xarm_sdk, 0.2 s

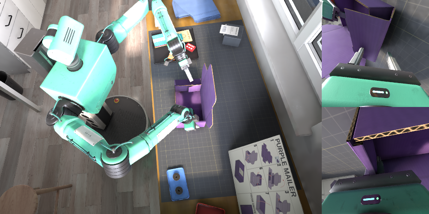R 682 -1 29, 44 17 -88, -35 94 0, 9. L 569 251 79, 60 -48 -63, -25 64 -72, 69. Base. Camera 700 -398 1101, -21 37 -90, 94 33 -8
right.set_servo_cartesian([682.1, -0.8, 29.2, 179.8, 27.9, -159.4])
right.set_gripper_position(70)
left.set_servo_cartesian([568.6, 250.6, 79.2, -131.2, 15.6, -141.9])
left.set_gripper_position(535)
base.move(0.0, 0.0, 0.0)

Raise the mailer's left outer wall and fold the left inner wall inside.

right.set_servo_cartesian([681.5, 0.2, 28.1, 179.4, 27.7, -159.0])
right.set_gripper_position(1)
left.set_servo_cartesian([580.8, 230.1, 87.1, -132.3, 19.2, -139.3])
left.set_gripper_position(496)
